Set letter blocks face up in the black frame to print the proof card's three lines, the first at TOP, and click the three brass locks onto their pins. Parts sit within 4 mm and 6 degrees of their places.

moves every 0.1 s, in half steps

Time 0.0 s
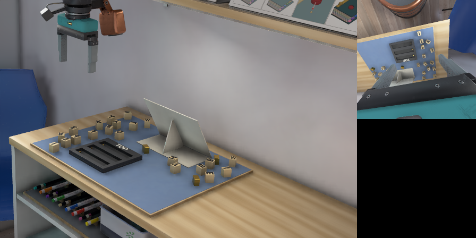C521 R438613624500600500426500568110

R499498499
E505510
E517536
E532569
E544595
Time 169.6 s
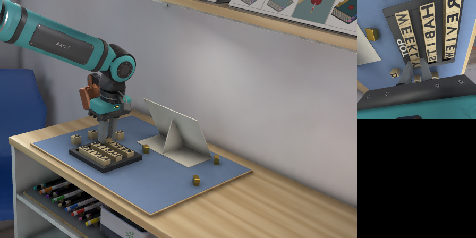C521 R458667629491599509430500429021

R501510496
hold
hold
hold
R500498500500500500510
R500498500500500500508
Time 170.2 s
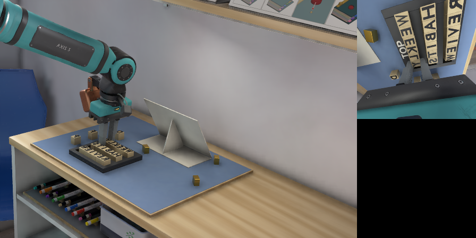C521 R458668628491599509430500429027

hold
R499498499
hold
hold
R499490499
R499482499
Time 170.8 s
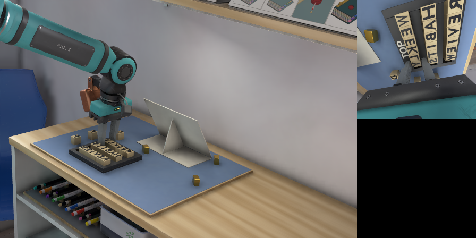C521 R458668628491599509430500429029

R499472499
R500468500500498500500
R507466499500488497500
R517468497501476493500
R534476495502456487500
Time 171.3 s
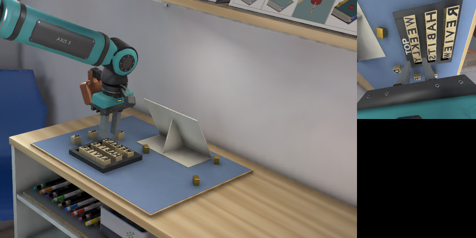C521 R460661628492599509436502423029

R549486494501438483500
R564494494500424480500
R570498492499414475500
R574496492497410475500
R571498492494410475500
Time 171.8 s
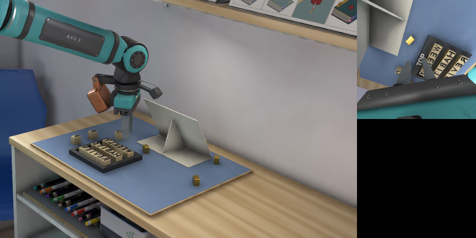C521 R474660627503600507491507401029

R564498493492420477500
R554498495491432480500
R541502496491448485500
R529508498494464491500
R515512498495480495500
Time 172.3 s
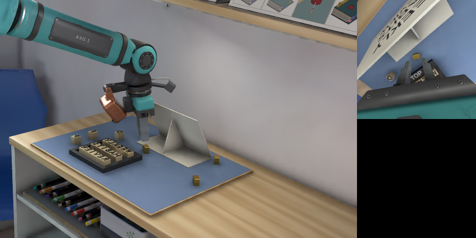C521 R484661626512599505532501405029

R507510498
hold
hold
R498498499
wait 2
R498504499
R499510502
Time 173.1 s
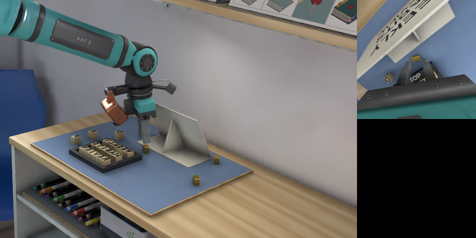C521 R485663626513599504535500407029

R499518502
R500524500
R498524499
R498522499
R498516499
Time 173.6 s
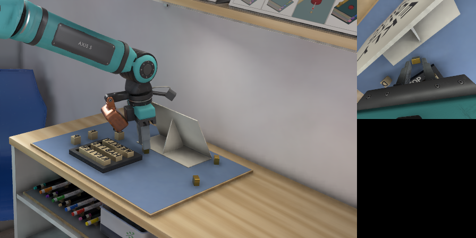C521 R485668626513599504535500406029

hold
hold
hold
R498498499500500500471
hold
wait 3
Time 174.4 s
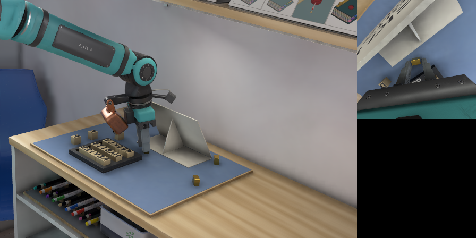C521 R485669626513599504535500406023

hold
hold
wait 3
R498486499
R498474499
R498458499
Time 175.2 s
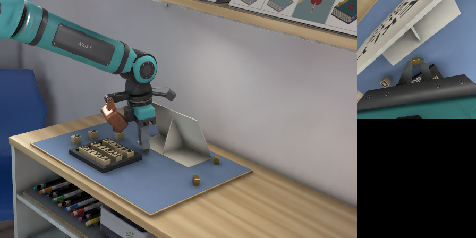C521 R485668626513599504535500406021

R498452499
R489452500502510501500
R478458502502524501500
R457472506501544503500
R441484508499562502500
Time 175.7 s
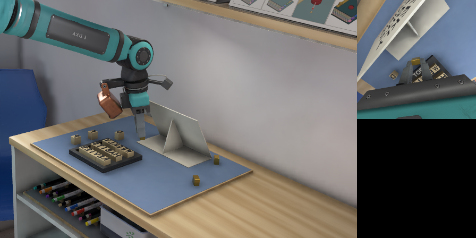C521 R482659627513599504524500403021

R427492511499578504500
R419492512500586502500
R416492514500590502500
R415494513500590500500
R424496510500582498500
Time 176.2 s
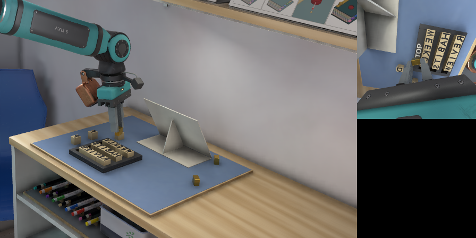C521 R465658630511599495463500407021

R435496508499570498500
R451500506499552498500
R466506504500538500500
R481510502500522500500
R492510500
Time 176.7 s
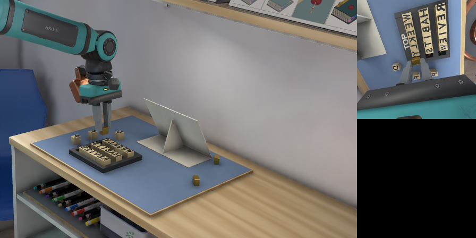C521 R455659631510599491430500428021

hold
R499502499
hold
hold
R499502501
R499508501
